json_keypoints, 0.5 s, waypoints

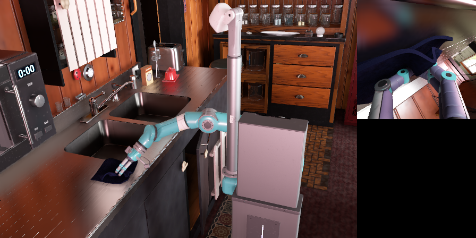R -201 630 931, -62 49 -61, -79 -37 50, 3, tips 0 -9 120, 10 9 122, -10 9 122. Camera -1278 -195 1839, 81 38 -45, 40 -91 -7
{"arm": {"points": [-127.2, 571.1, 1004.5, -192.4, 634.1, 925.0, -210.5, 625.6, 936.5], "thumb": [0.0, -8.7, 119.8], "index": [9.7, 8.8, 122.4], "middle": [-9.7, 8.7, 122.2]}}

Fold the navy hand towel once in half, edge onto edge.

{"arm": {"points": [-143.6, 565.2, 1003.1, -210.6, 626.5, 924.0, -226.2, 619.2, 934.0], "thumb": [0.0, -0.2, 116.0], "index": [9.7, 0.4, 118.4], "middle": [-9.7, 0.5, 119.0]}}
